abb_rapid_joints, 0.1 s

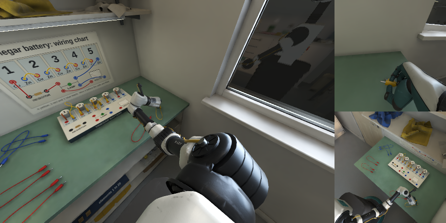R joints 35 15 59 -36 -90 128, 532 -513 900, 38 -33 -86, -61 -79 4, 2, tips 18 34 106, 18 57 108, 6 45 62, -10 42 56, -22 42 51. Torso joints 380. Base. Head -50 45. Camera 54 -67 1483, 44 -54 -72, -77 -64 1
MoveAbsJ [34.8,15.2,59.4,-35.5,-90.5,127.8], vmax, fine, tool0;
g_MoveTo 1.9;
Set_thumb [18.2,34.4,106.0];
Set_index [18.4,57.3,107.9];
Set_middle [6.2,45.2,62.3];
Set_ring [-10.0,41.7,56.4];
Set_little [-21.9,42.0,50.9];
Set_torso [379.7];
Set_base [0.0,0.0,0.0];
Set_head [-50.5,45.0];

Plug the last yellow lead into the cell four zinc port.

MoveAbsJ [32.4,18.9,68.1,-37.3,-94.7,122.5], vmax, fine, tool0;
g_MoveTo 0.0;
Set_thumb [19.2,43.4,101.0];
Set_index [20.4,48.3,102.9];
Set_middle [6.2,45.2,61.8];
Set_ring [-10.0,43.7,55.4];
Set_little [-21.6,42.1,50.7];
